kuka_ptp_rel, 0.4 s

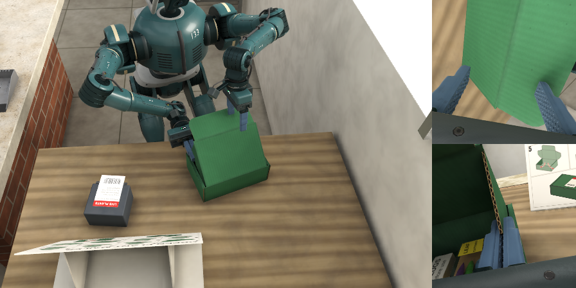R joints 108 23 -131 123 3 -93 130, 535 -100 103, 100 -2 -6, -2 -100 -3, 2. L joints 122 11 -101 66 113 -94 -38, 536 45 228, 16 0 -99, -99 1 -16, 80. Torso joints 264. Base. Camera 1232 -334 1061, -58 26 -77, 38 92 2

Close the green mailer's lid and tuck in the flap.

R: PTP_REL {A1 -0.03, A2 0.00, A3 0.01, A4 -0.07, A5 0.01, A6 0.07, A7 -0.01}
R: GRIP(0.2)
L: PTP_REL {A1 -1.78, A2 2.24, A3 -2.33, A4 6.66, A5 -2.45, A6 6.14, A7 3.40}
L: GRIP(80.0)
